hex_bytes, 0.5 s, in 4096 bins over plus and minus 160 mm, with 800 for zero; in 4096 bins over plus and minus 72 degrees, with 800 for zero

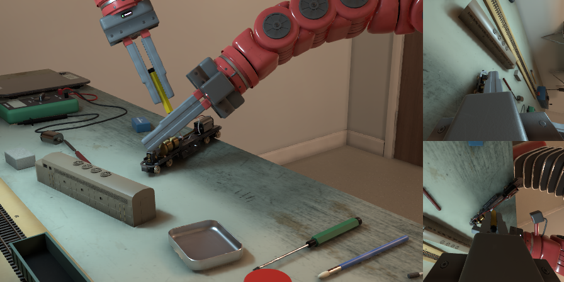R -83 194 805, 38 91 -18, 91 -33 25, 10. L -91 240 711, -77 57 -28, -61 -78 11, 0. Camera 1140, -1 32 95, 100 3 0

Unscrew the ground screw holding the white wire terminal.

8097F17CD800800800FE3800800800800800800FFF
